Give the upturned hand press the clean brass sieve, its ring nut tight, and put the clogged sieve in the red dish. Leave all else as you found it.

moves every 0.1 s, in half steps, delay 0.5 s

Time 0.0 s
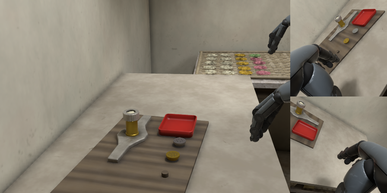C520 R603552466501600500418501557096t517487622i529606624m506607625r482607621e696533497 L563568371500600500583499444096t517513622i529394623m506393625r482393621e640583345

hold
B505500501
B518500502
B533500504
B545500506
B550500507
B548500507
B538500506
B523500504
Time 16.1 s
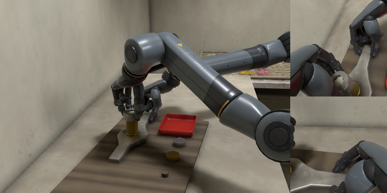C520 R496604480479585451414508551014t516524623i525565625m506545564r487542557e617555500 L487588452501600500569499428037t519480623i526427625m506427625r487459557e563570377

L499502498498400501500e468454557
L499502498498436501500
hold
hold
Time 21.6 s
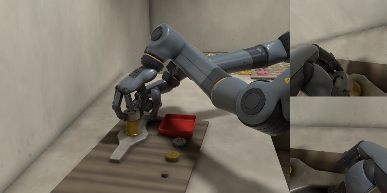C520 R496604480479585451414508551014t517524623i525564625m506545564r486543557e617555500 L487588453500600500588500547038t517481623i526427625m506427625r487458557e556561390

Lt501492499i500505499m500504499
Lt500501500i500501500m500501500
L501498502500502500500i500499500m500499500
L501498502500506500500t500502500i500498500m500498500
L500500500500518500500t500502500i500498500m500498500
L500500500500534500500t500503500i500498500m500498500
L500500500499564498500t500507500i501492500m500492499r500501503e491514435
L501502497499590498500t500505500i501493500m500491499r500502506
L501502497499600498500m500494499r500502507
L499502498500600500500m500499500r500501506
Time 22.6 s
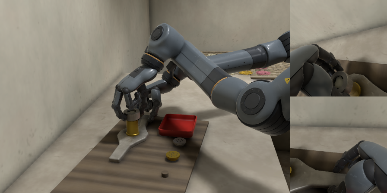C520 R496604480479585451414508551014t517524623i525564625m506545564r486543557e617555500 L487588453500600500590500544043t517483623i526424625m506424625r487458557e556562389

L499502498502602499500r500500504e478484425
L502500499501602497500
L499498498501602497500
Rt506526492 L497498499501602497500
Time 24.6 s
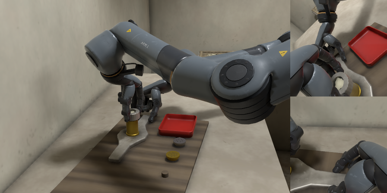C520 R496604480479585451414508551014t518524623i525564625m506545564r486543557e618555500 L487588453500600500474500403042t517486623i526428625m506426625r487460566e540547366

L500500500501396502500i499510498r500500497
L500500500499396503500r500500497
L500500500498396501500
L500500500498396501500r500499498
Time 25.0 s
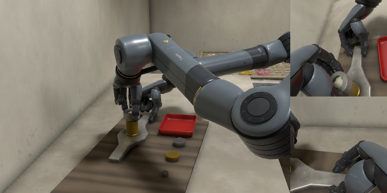C520 R496604480479585451414508551014t518524623i525564625m506545564r486543557e618555500 L487588453501600500549499413038t516482623i526427625m506426625r487460563e547557359

L500500500498394501500
L501498502498402501500
L503498501498440501500t501485497r500499499
hold
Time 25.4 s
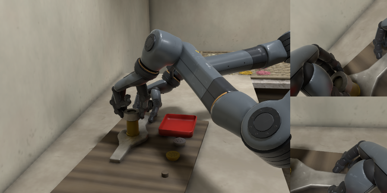C520 R496604480479585451414508551014t517524623i525564625m506545564r486543557e618555500 L487588453500600501596500473038t517482623i526428625m506427625r487460559e553563371

L502498499498498501500
Lt502487498i499507498m500507497r500499499
Lt501492499i500505499m500505498
L501500502t500497500i500502500m500502500
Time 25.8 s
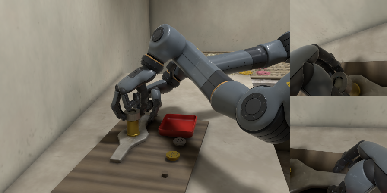C520 R496604480479585451414508551014t518524623i525564625m506545564r486543557e618555500 L487588453500600501590499544038t516482623i526428625m506427625r487459558e555561389

Lt500501500i500499500m500500501r500501501
L500498500500502500500t500501500i500499500m500499500
L500500500500506500500t500502500i500499500m500499500
L500500500500518500500t500502500i500498500m500498499
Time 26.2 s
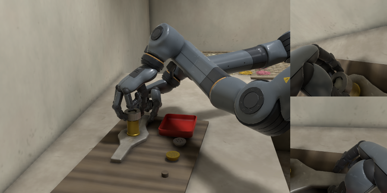C520 R496604480479585451414508551014t517524623i525564625m506545564r486543557e618555500 L487588453500600500588500547039t517483623i526428625m506427624r486457556e555561389

L500500500500536500500t500505500i501493500m500493500r500500501
L500500500499564498500t500506500i501491500m500491500r500501505e491512437
L500502500497588499500t500504500m500493500r500501505
L502502499500600500500m500497500r500501506
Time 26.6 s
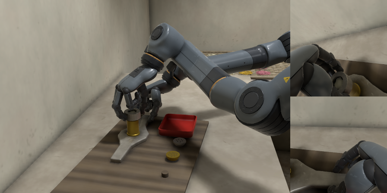C520 R496604480479585451414508551014t517524623i525564625m506545564r486543557e618555500 L487588453500600500589500546042t516485623i526426625m506425625r487458557e555561389

L502500499502602499500i500499500r500501505
L500500500499604498500e479482427
L500500500499604498500t501499500r500500502
L499500498501602497500
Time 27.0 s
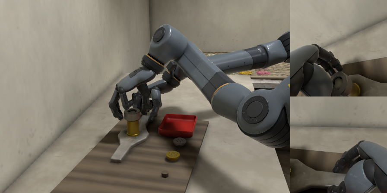C520 R496604480479585451414508551014t517524623i525564625m506545564r486543557e618555500 L487588453500600499600500501056t516490623i527418625m506417625r487459561e554563377

L499498498501602497500
L497498499502602499500
L496498501503602497500t500497500i500502499m500503499
L498496501501602497500t500495500i500504499m500505499
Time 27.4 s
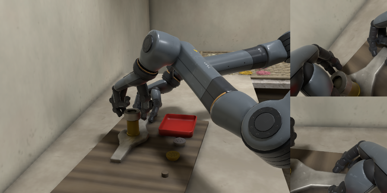C520 R496604480479585451414508551014t517524623i525564625m506545564r486543557e618555500 L488588453500600498572499430057t516490623i527417625m506416625r487460566e549560362

L498494501501596497500t500495500i500505500m500505500
L499496503501560497500t500495500i500505500m500505500
L501498502501520497500t500496500i500505500m500505500
L501500497500504500500t500501500i500505500m500505500
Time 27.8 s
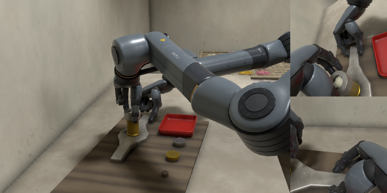C520 R496604480479585451414508551014t517524623i525564625m506545564r486543557e618555500 L487588453499600499502499400055t517489623i527417625m506417625r487460566e541550362

L499500498500500500500i500504500m500505500
L498500501500486500500i500504500m500505500
L501500502500464500500t500496500i500501500m500501500
L500502500500434500500t500489499i500503500m500503499r500500498
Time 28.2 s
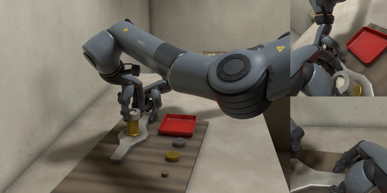C520 R496604480479585451414508551014t518524623i525564625m506545564r486543557e618555500 L487588453500600500457500410044t517484624i526423624m506423624r487460566e537542372

L499502498500410500500t501483498i500505499m500505498r500500497
L500502500500400500500i500506499m500507498
L501502502500396500500t502484497i499510498m500510497r500500497e537548473
L501502502501396502500r500500497
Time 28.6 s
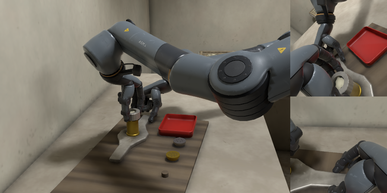C520 R496604480479585451414508551014t518524623i525564625m506545564r486543557e618555500 L487588453500600500468500405042t517485624i526427624m506427625r487460566e538544368

L501502502501396502500
L501502502501396502500r500500497
L501500502501394502500
L501500502498396501500
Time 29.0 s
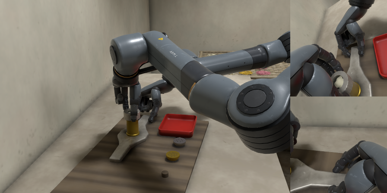C520 R496604480479585451414508551014t517524623i525564625m506545564r486543557e618555500 L487588453501600499540499408039t516482624i526426624m506427624r487460563e545554358

L501500502498396501500r500499498
L501500502498396501500
L501498502498402501500
L501498502498440501500m500508498r500499499
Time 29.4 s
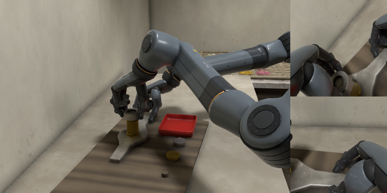C520 R496604480479585451414508551014t517524623i525564625m506545564r486543557e618555500 L487588453500600501593500464038t516482623i526427624m506427624r487460560e551562366

hold
L503498501498498501500
hold
Lt502488498i499507499m500507498r500499499
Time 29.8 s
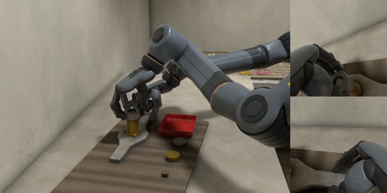C520 R496604480479585451414508551014t518524623i525564625m506545564r486543557e618555500 L487588453500600501592499540038t516482623i526427624m506427624r487459558e554561386

Lt501496500i500502500m500502500r500499500
Lt500501500i500499500m500499500r500501500
L500500500500502500500t500502500i500499500m500499500r500501501
L500500500500506500500t500502500i500499500m500498500
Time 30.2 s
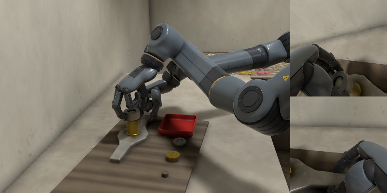C520 R496604480479585451414508551014t517524623i525564625m506545564r486543557e618555500 L487588453500600500588500548038t516482623i526427624m506427625r487458557e554560389

L500500500500518500500t500502500i500498500m500498500e492502479
L500500500500536500500t500505500i501494500m500493500r500500501
L500502500499564498500t500505500i501492500m500492499r500501505
L500502500499588498500i501494500r500501505
L501502497500598500500m500497500r500501506e488504411
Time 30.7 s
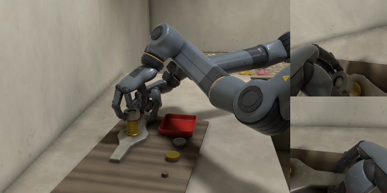C520 R496604480479585451414508551014t518524623i525564625m506545564r486543557e618555500 L487588453500600500589500546043t516484623i526425625m506425625r487458557e554560388

L501500497500602500500r500501505
L500500500501604497500
L500500500501604497500m500501500r500500502
L499500498502602499500
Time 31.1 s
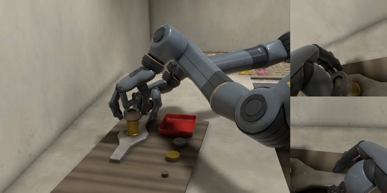C520 R496604480479585451414508551014t518524623i525564625m506545564r486543557e618555500 L487588453500600499600500501055t516489623i527417625m506417624r487459561e553562376

L497498499501602497500
L497496499501602497500
L497496499501600497500t501497500i500502500m500503500
L497496499501602497500t501495500i500505500m500505500
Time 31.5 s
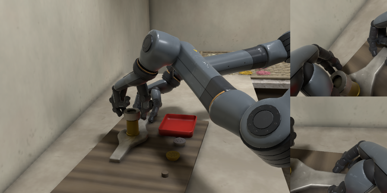C520 R496604480479585451414508551014t518524623i525564625m506545564r486543557e618555500 L488588453500600499571499430056t516489623i527417625m506416625r487460566e549559361

L498496501501596497500m500505500
L499496503502560499500t500495500i500505500m500505500
L501498502502522499500t500496500i500505500m500505500
Rt505526492i498473488 L500500500499504498500t500496500i500505500m500505500
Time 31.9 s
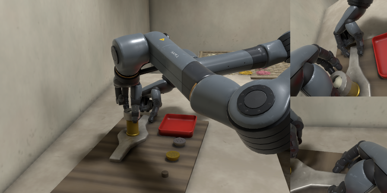C520 R496604480479585451414508551014t518524623i525564625m506545564r486543557e618555500 L487588453499600499502499400055t516489623i527417625m506417625r487460566e541549361

Lt500501500i499505500m500505500
L500500500500486500500t500502500i499506500m500501500
L500500500500464500500t500497500i500502500m500502500
L499502498500434500500t501489499i500502499m500503499r500500498
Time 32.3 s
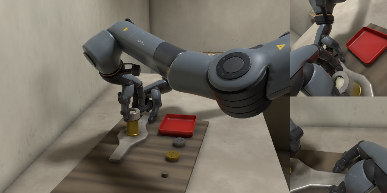C520 R496604480479585451414508551014t518524623i525564625m506545564r486543557e618555500 L487588453499600500456500410044t517484624i526423625m506424625r487460566e537542371

L499502498500410500500t501484498i500505499m500507498r500500497
L500502500500400500500t501485497i499508498m500508497
L501502502501396502500i499509498m500509497r500500497e534546470
L500502500501396502500r500500497
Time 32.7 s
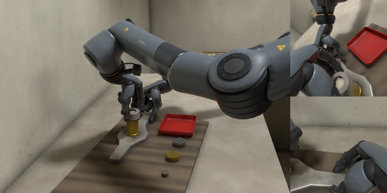C520 R496604480479585451414508551014t518524623i525564625m506545564r486543557e618555500 L487588453500600500468500405042t517485624i526428625m506426625r487460566e538543368

L500502500501396502500
L500502500501394502500t502486498r500500497
L500500500500396500500
L500500500498396501500
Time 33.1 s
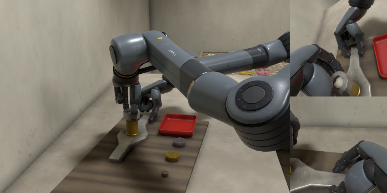C520 R496604480479585451414508551014t517524623i525564625m506545564r486543557e618555500 L487587453500600500540500408038t516482623i526427625m506426625r487460563e544552357

L500500500498394501500r500499498
L500500500498394501500
L500498500498402501500
L501498502496442501500r500499499
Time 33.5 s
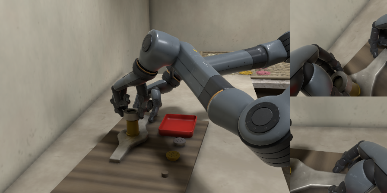C520 R496604480479585451414508551014t517524623i525564625m506545564r486543557e618555500 L487587453501600501593500464038t517482623i526427624m506427624r487460560e550560365

L503498501496480501500
L502498499
hold
Lt501489498i500506499m500506498r500499499
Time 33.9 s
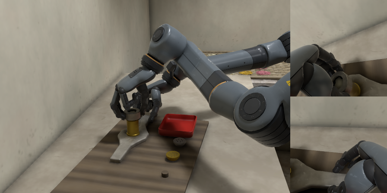C520 R496604480479585451414508551014t517524623i525564625m506545564r486543557e618555500 L487588453501600501592499540038t517482623i526428624m506427624r487459558e553560385

Lt500496500i500502500m500502500r500500499
L500500500500502500500t500501500i500499500m500499500r500501500
Lt500501500i500499500m500499500r500501501
L500500500500504500500t500502500i500498500m500498500
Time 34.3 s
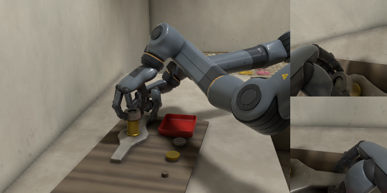C520 R496604480479585451414508551014t517524623i525564625m506545564r486543557e618555500 L487588453500600500588500548038t517482623i526428624m506427624r487458557e553559388

L500500500500518500500t500502500i500498500m500498500
L500500500500536500500t500506500i501494500m500494500r500500501e492506460
L500500500500564500500i501492500m500493500r500501505
L500502500499590498500t500504500r500501505
L501502497499600498500r500501506
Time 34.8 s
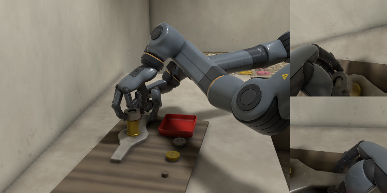C520 R496604480479585451414508551014t517524623i525564625m506545564r486543557e618555500 L487588453500600500589500546042t517484623i526426625m506425625r487458557e553559388

L501500497500602500500r500500505e483490415
L500500500500602500500r500500504
L500502500501602497500
L500500500501604497500
